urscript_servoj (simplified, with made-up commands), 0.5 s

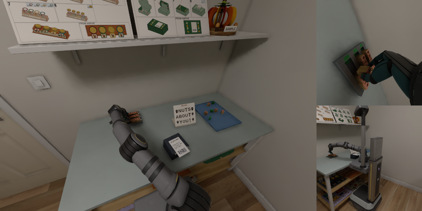R joints -37 68 -43 45 5 46 16, 682 123 67, -1 -43 -90, 100 0 -2, 11, tips 14 24 104, 13 56 105, 5 38 52. Torso joints 471. Base. Camera 21 129 676, 74 -28 -61, -36 -93 0
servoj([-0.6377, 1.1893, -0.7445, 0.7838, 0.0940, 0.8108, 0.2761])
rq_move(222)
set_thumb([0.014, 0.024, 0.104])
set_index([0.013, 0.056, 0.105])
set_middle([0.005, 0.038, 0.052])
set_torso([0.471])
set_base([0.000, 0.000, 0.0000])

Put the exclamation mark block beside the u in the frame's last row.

servoj([-0.6345, 1.2367, -0.7326, 0.8046, 0.0947, 0.7518, 0.2957])
rq_move(255)
set_thumb([0.015, 0.032, 0.102])
set_index([0.014, 0.048, 0.103])
set_middle([0.005, 0.037, 0.053])
